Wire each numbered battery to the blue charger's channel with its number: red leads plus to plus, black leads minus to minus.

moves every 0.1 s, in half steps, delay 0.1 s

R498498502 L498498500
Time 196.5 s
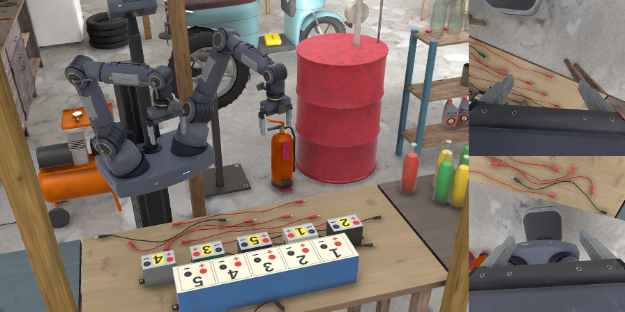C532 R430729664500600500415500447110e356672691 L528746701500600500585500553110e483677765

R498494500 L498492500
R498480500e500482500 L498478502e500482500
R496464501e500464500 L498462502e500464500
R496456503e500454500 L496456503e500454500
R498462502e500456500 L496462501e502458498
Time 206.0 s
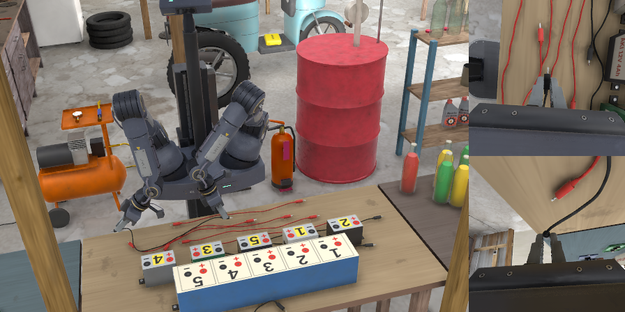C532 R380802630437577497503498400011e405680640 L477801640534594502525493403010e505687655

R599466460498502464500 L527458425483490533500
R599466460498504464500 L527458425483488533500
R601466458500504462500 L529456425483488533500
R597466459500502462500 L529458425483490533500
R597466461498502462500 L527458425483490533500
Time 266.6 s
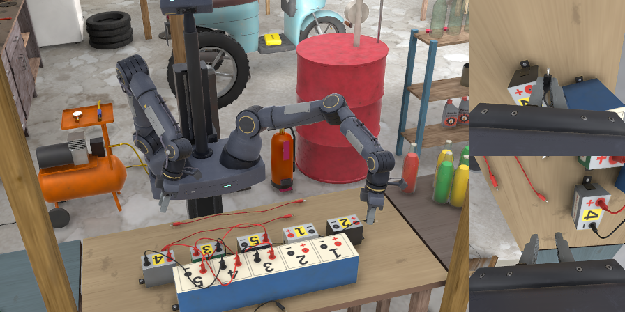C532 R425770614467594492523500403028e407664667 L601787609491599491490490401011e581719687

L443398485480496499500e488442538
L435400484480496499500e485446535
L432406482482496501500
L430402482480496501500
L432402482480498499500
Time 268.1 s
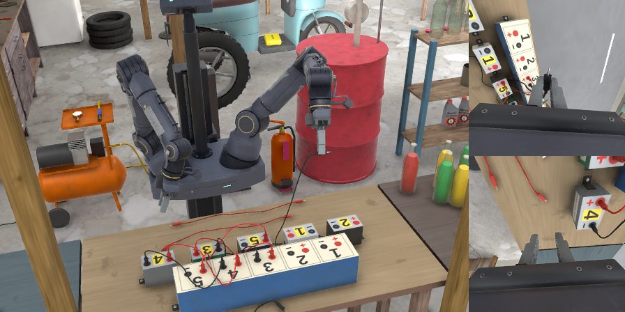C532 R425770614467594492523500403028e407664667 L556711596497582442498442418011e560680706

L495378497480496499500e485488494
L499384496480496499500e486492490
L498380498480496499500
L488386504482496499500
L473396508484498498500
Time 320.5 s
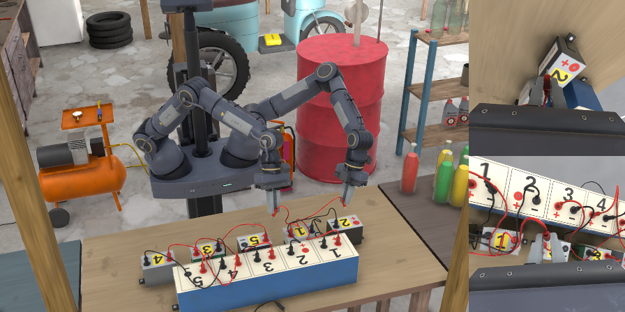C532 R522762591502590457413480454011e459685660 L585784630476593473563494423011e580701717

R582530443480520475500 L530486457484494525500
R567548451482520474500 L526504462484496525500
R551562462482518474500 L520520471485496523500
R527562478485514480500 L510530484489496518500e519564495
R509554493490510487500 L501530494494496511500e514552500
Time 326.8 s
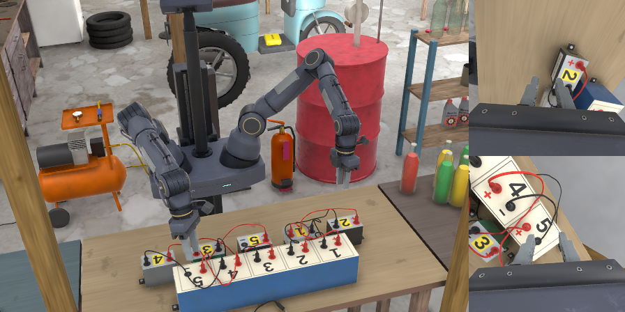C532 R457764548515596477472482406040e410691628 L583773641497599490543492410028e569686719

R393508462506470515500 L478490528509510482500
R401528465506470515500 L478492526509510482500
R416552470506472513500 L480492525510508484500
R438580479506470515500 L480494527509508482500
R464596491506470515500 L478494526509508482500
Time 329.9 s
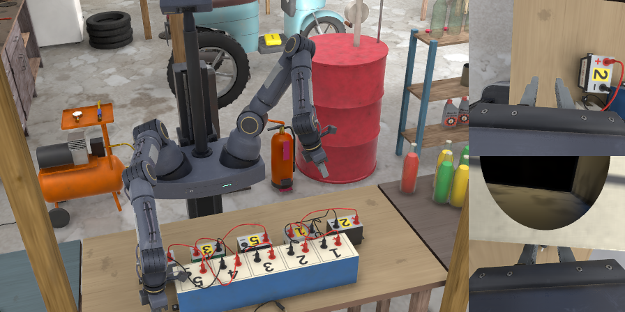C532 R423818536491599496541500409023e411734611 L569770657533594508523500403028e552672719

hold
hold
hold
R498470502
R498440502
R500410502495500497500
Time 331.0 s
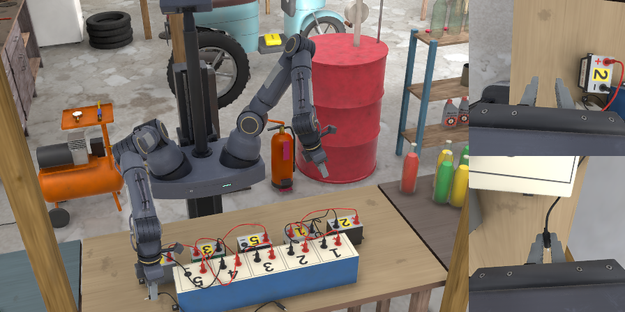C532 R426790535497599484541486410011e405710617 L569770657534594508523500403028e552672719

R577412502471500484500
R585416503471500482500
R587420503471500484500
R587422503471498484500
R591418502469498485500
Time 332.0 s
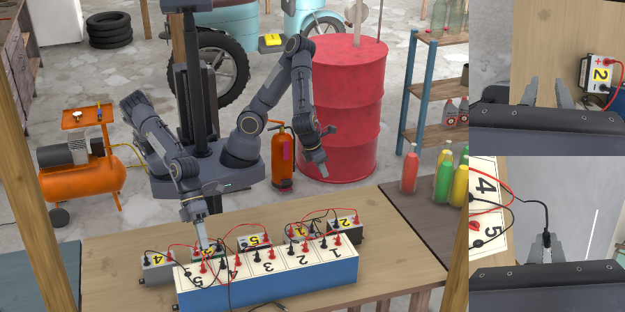C532 R470745536523573436529432432011e414682637 L569770657534594508523500403028e552672719

R586416505471500484500
R586416507469500485500
R584412507469500485500
R578408506471498484500
R565398504471498482500
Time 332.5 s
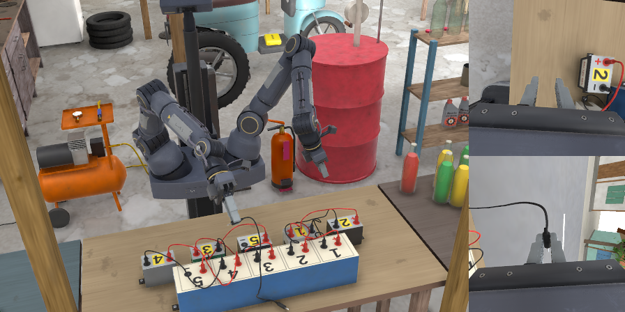C532 R493723537532550420518414453011e427677645 L569770657534594508523500403028e552672719

R547390503469500483500
R525382502469500485500
R510376500469500485500
R500378500471500484500
R498378500471500484500
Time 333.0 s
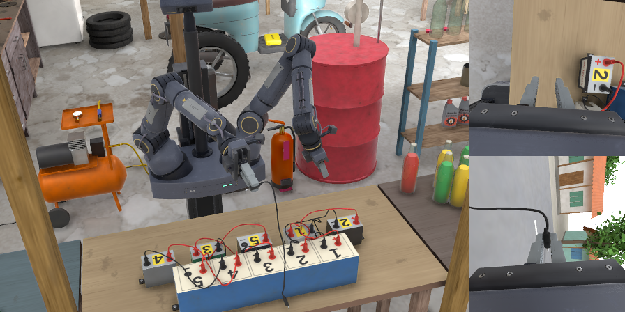C532 R504694537538522410504403478011e437675654 L569770657533594508523500403028e552672719

R496384501473500484500
R496396503476500486500
R497406505478500487500
R500414510480500489500
R499422522482500491500
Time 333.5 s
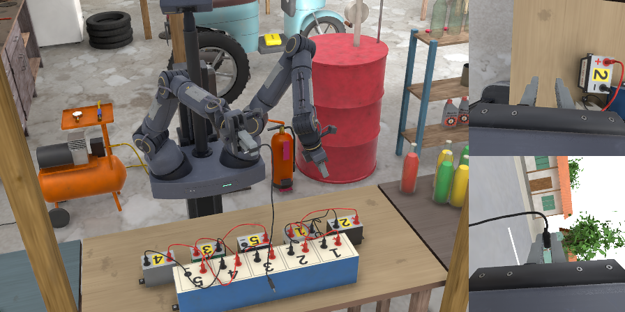C532 R505668537539498408493400499011e442674659 L569770657533594508523500403028e552672719

R504434538487500494500
R507452556494500501500
R506470568501500504500e470466539
R508486576505498507500e462464544
R508494576507498507500e469470547
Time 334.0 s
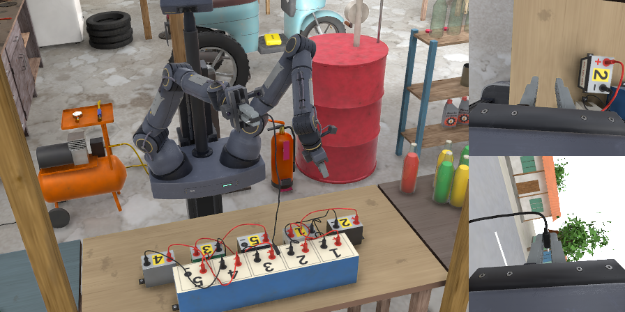C532 R507651548540487409489401509011e443671668 L569770657533594508523500403028e552672719

R510500575507498507500e473476547
R512500577505498507500e470478543
R510500575505498507500e470480539
R508500576505498507500
R510500577505498507500
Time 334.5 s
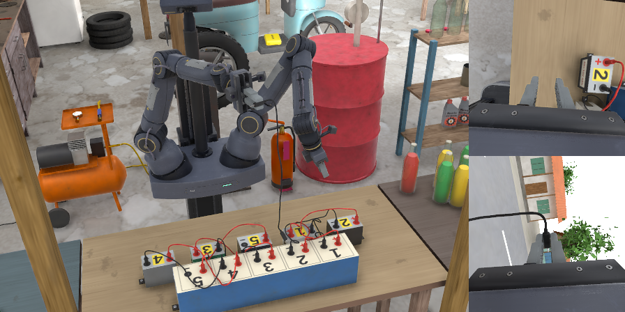C532 R510651568542495409496400504011e435664680 L569770657533594508523500403028e552672718

R510498575507498507500
R510498575507498507500
R508498576505498507500
R510498577505498507500
R510498577505500507500
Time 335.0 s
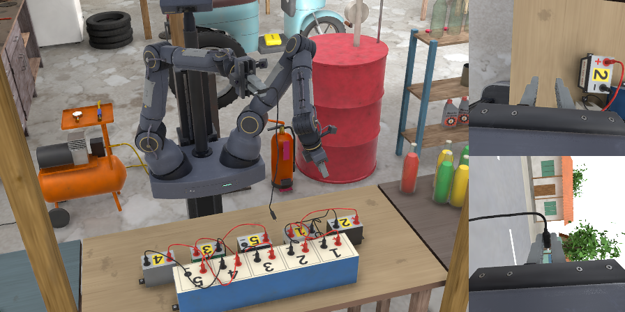C532 R513651588544502410502400498011e427660689 L569770657533594508523500403028e552672718

R510498577507500507500
R510500575507498507500
R510498575505498507500
R508498576505498507500
R510498577505498507500
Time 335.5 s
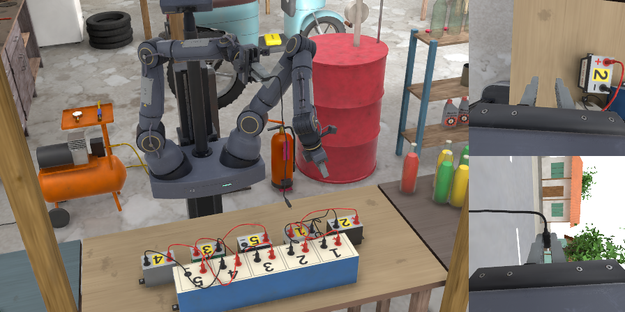C532 R516651605544510411508401493011e422659695 L569770657533594508523500403028e552672718

R510498577505498507500
R510498577505498507500
R508498576505498507500
R508502576507498505500
R507510574507498507500
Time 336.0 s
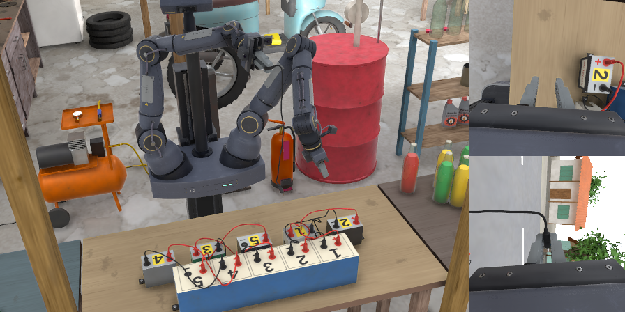C532 R520651627545518413516402489011e420659700 L569770657533594508523500403028e552672718

R508528568507500507500
R507546556507502505500
R502562536509502505500
R497570521513502504500
R495576509513504504500
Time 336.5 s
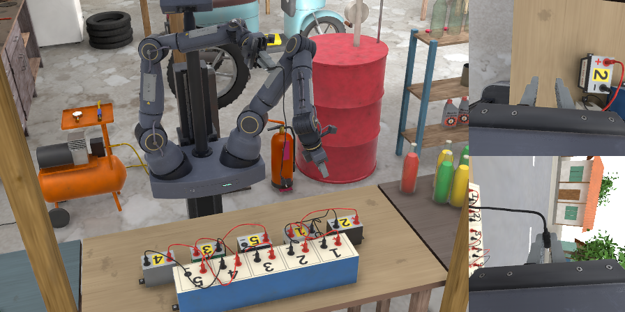C532 R522658642544525414521404483011e420660704 L569770657533594508523500403028e552672718

R497584505513504506500e507502509
R496594503515504506500e509502509
R496602503517504505500
R494612501519506507500
R492616501519506507500
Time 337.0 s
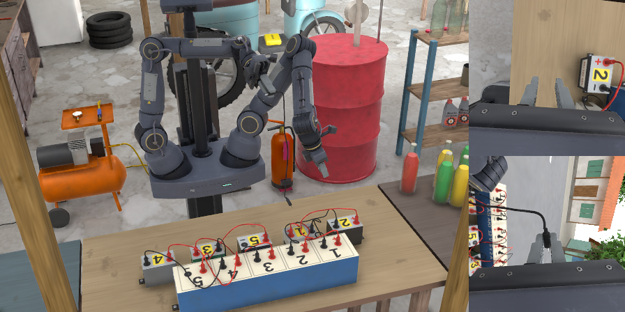C532 R522681644540538416525408470011e422660706 L569770657533594508523500403028e552672718

R484616500519506507500
R471610496519504507500
R442592489519506507500
R423566484517506505500
R440536489511504504500
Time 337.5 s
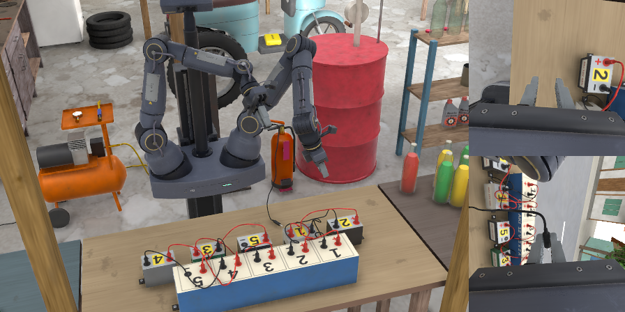C532 R516713643532555423529417453011e423660704 L569770657533594508523500403028e552672718

R475512496
hold
R500498502500500500500
hold
hold
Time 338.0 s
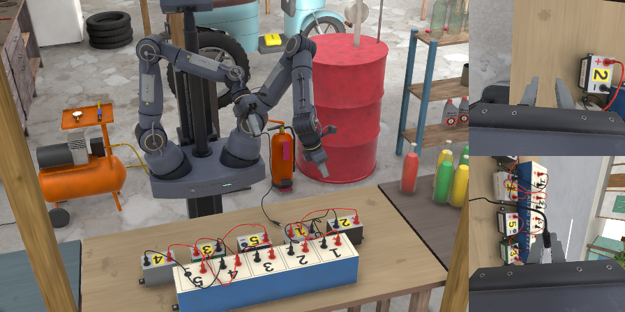C532 R509718641529559425530420448011e419659702 L569770657533594508523500403028e552672718

hold
hold
R452510489509502503500
R408522478515504506500e430494477
R384526471519506505500
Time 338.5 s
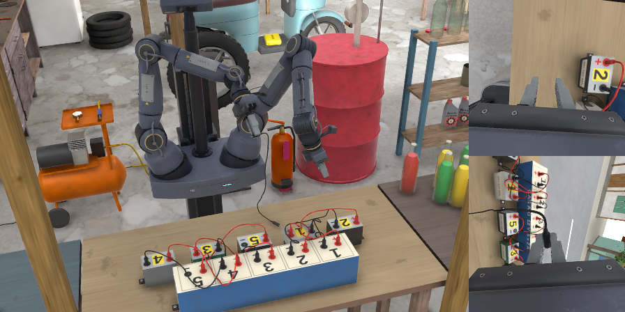C532 R508718641529560425530420448011e416659701 L569770657533594508523500403028e552672718

R385526473519506507500
R386528471520506509500
R390526472517506507500
R389526475517506507500
R385526475519506507500 L494500501500500498500
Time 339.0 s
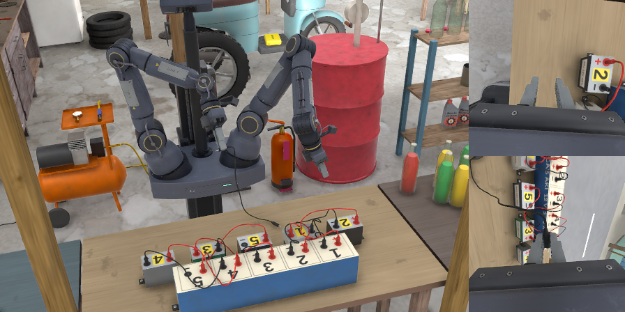C532 R477726632521574437532433432011e392660692 L569770657533594508523500403028e552672718

R387528473519508507500 L473504496499500494500
R389532475520508509500 L448512490500500490500e528518469
R395546478518506509500 L423518484504500485500
R404560480517506507500e453524495 L406524480505500481500
R417576485517506507500e478512499 L397526477505500479500
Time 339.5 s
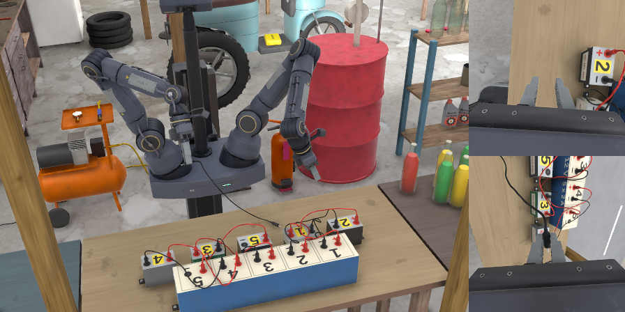C532 R448735626513585450532448420011e372666688 L559772655540591509523499403028e557675712

R429588489519506507500e509496505 L397526475505500481500
R436598492519506507500 L397526477505500481500
R440598493517506507500 L397524477503500481500
R443600495517506507500 L393524478503500479500
R441600495517506507500 L393526478505500479500
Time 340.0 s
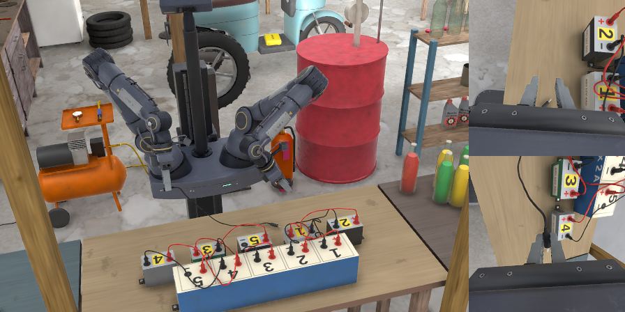C532 R431756622506593463530463412011e376664689 L536778649554583512523500403028e556689676

R442596493517506507500 L398526479505500481500e389540388
R442596491517504507500 L397524477505500481500e369526411
R440598493519504507500 L397524477503500481500e350514432
R438598493519506507500 L402526479503500481500e355516452
R443598495517506505500 L423526486502500488500e384518469
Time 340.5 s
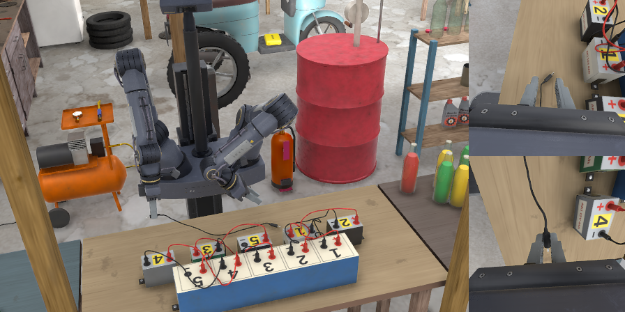C532 R414785620497598481527482405011e406661672 L506786642570569516523500403028e525698648

R447600498517506505500 L450526492503500491500e419516484
R459598498515506506500 L477516497e459506494
R474590500513504506500 L494506501
R486570502
R496544503502500502515
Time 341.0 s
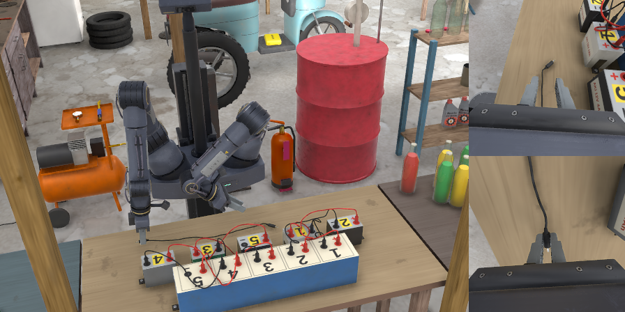C532 R402811618491600496523499403011e411677641 L494791640575563517523500403028e506701644

R498520502
R500504502
hold
hold
hold
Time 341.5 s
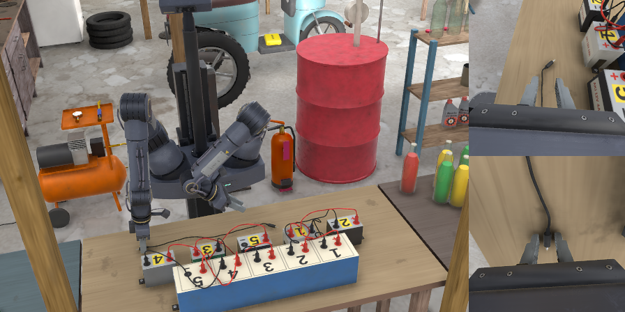C532 R401818618490599497523500403026e412683636 L494791640575564517523500403028e506701644

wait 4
L503500504
hold
hold
hold
R500486502499502504500 L510498502498506500505
R500476502498502510500 L521500505500510500500
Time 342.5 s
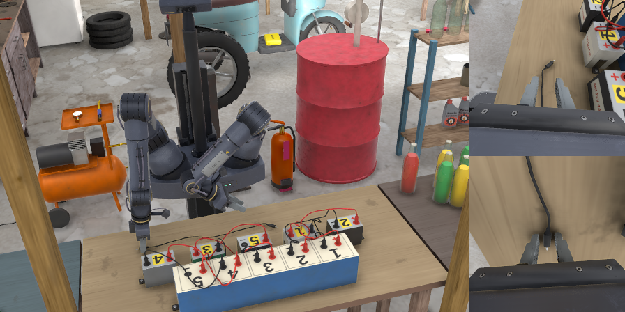C532 R401817618490599497523500403026e412682636 L494791640575564517523500403028e506701644

R500474502497502521500 L531500507500514500500
R498482502494504529500 L537502506500518500500
R498484500493504533500 L542504508500522500500
R496482501493504535500 L546508509500524502500
R498482500493504535500 L546514509500524500500
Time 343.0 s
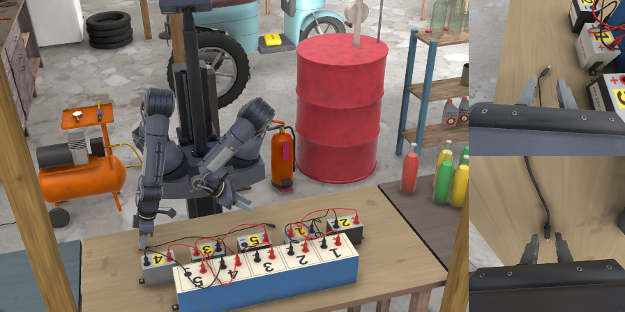C532 R401813618474596495521500402026e434683642 L501792641577564508511500401033e511698646

R500484502493504535503 L544518509500524500500
R500484502493504535500 L540524508500524500500e522508499
R500484502495504535500 L537528506498524500500
R502484502495504535500 L533534505500524500500
R503486504493504535500e583574554 L529534506500524500500
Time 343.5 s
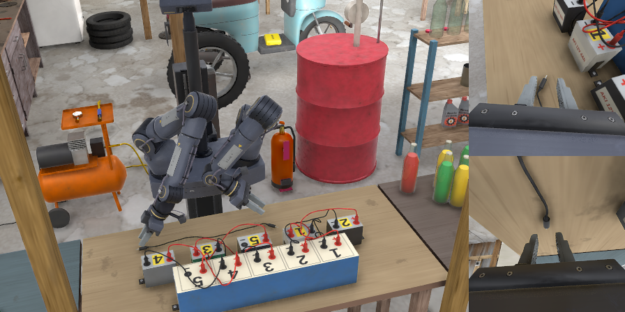C532 R400808618442581491517501401029e464695654 L513798643576564489486499401033e516698646

R503492504493504533500e577584551 L525536506500524500500
R503500504493504533500e563586541 L521536505500522500500
R500510500496504525500 L510534502500516500500
R498516500498502516500 L504528499
R496512503 L500516502
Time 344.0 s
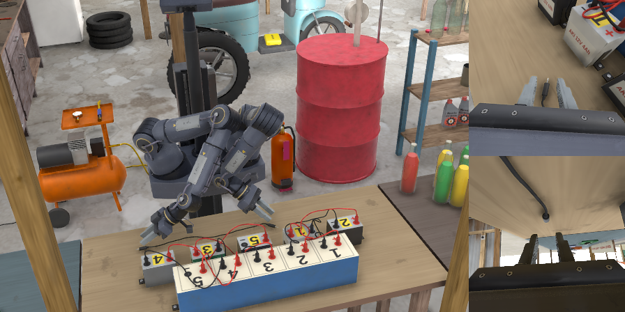C532 R401807618421560490513500401029e482714665 L520807643572564475467500405033e517704643

hold
L498498502500502500500
hold
hold
hold
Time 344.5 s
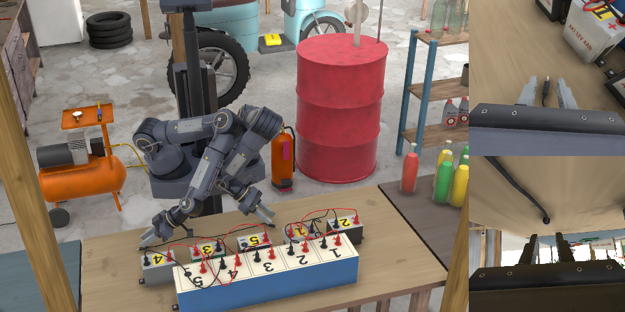C532 R401809618419558490513500401029e483718666 L520809643572564474466500406033e516706642

hold
R500500500
L498498500
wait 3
R498514500 L498514502
R496528501498502500500 L498526502
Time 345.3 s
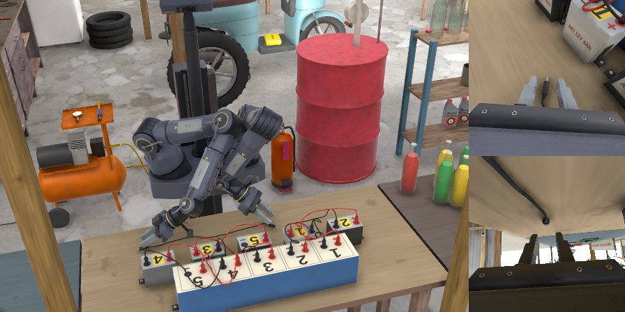C532 R401809618419558490513500401029e483718665 L520809643572564474466500406033e516706642

R496530501 L498528500e504536485
R498522500500502500471 L500522500500498500467e512534488
R500516500 L500516502e509524493
R498512500 L498512502498500500500
L498506502
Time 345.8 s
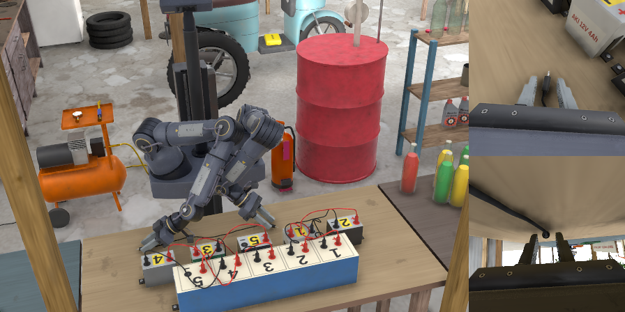C532 R401815618419557491511500401029e483724663 L520815643572564474467500406033e517713639

R498502502
hold
hold
hold
R504478501499500496500e497480509 L496478499501500504500
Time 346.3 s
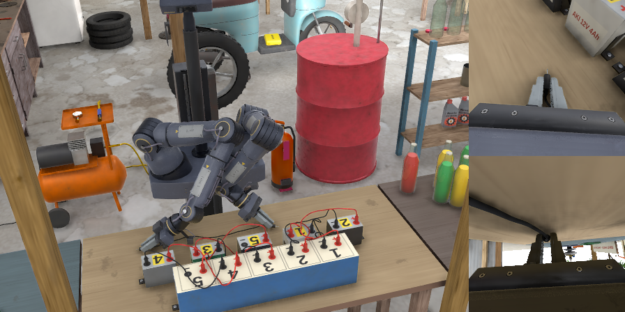C532 R401816618419557491511500401011e484725663 L519816643572564474466499406011e517714639

R508454499499502492500 L489460494503500508500
R513432494499504482500 L484452486507500519500
R516422487498506474500 L482456474509498529500
R519418481497508468500 L481460467509496535500
R521416479497508466500 L480462463509496535500
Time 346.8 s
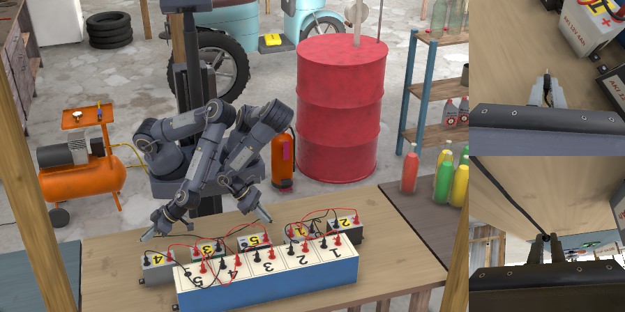C532 R404802616428569492508497400011e477706664 L516807639561576478468499405011e525702646

R519418479497508466500 L478462461509498535500
R519418477497508466500e412402520 L477462459509498535500
R522420474497508468500e412418522 L479464459509498535500
R527420467495508466500e410430520 L479464459510498537500
R534428458495508466500 L477462459510498537500
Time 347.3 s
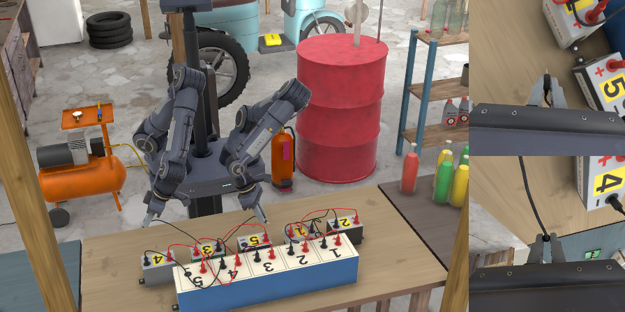C532 R409782610450586495500494400011e453677667 L511798629537592486470498404011e541691661

R538438448497508466500 L477462459509498535500e546508525
R546454434497508466500 L477462457509498535500e543518518
R550472430497508466500 L477462457509498535500
R553486425497508466500 L477462459509498535500
R555494423497508466500 L477462459509498535500
